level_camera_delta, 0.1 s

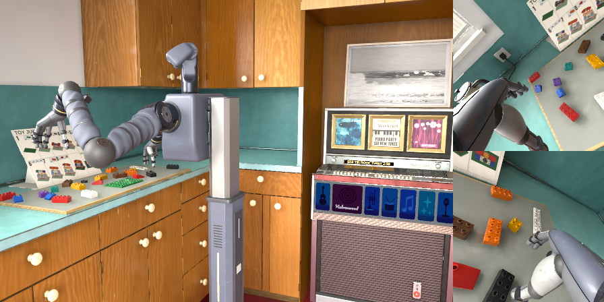R -401 344 2080, 0 100 0, -54 0 84, 85, tips 15 -3 124, 24 97 126, 6 97 125, -10 40 66, -21 39 59. L -630 174 1473, 0 100 0, 91 0 -42, 96, tips 15 12 123, 21 -106 124, 4 -106 125, -13 -107 122, -28 -104 102. Base. Camera 413, 0 13 99, 100 1 0

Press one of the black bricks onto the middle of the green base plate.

R511502462500502500499t500500500i500501500r500500500l500500500 L500500499 B500500500
